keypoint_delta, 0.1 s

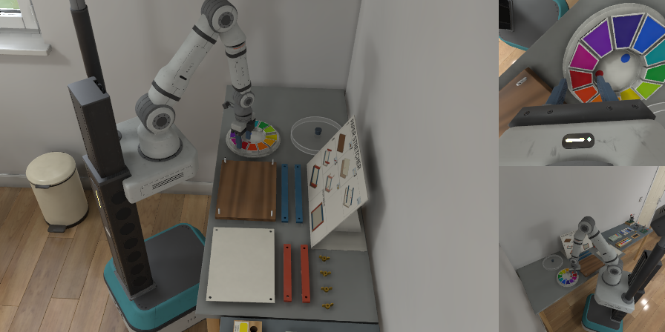R -10 1366 1570, 1 100 0, 54 0 84, 58. Base. Camera 1414, 1 69 72, 100 -1 0

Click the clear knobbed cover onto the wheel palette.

R520480505 B500500500
